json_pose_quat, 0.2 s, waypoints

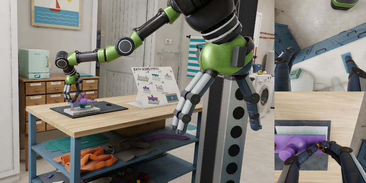R 635 -355 95, 0 0 -100, 80 60 0, 14, tips 0 -16 145, 12 12 147, -12 18 148. L 404 801 295, 0 0 -100, -100 0 0, 126, tips 0 75 145, 12 -74 147, -12 -74 147. Base. Camera 657 1205 420, -25 -95 -17, -97 24 6
{"right": {"position": [0.635, -0.355, 0.095], "rotation": [0.002, -0.448, -0.894, -0.001], "gripper": 0.014, "thumb": [0.000, -0.016, 0.145], "index": [0.012, 0.012, 0.147], "middle": [-0.012, 0.018, 0.148]}, "left": {"position": [0.404, 0.801, 0.295], "rotation": [0.002, 0.707, -0.707, 0.000], "gripper": 0.126, "thumb": [0.000, 0.075, 0.145], "index": [0.012, -0.074, 0.147], "middle": [-0.012, -0.074, 0.147]}, "base": [0.000, 0.000, 0.000]}

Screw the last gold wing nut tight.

{"right": {"rotation": [0.003, -0.448, -0.894, -0.001], "gripper": 0.027, "thumb": [0.000, -0.023, 0.146], "index": [0.012, 0.022, 0.147], "middle": [-0.012, 0.022, 0.147]}, "left": {"position": [0.404, 0.800, 0.295]}}
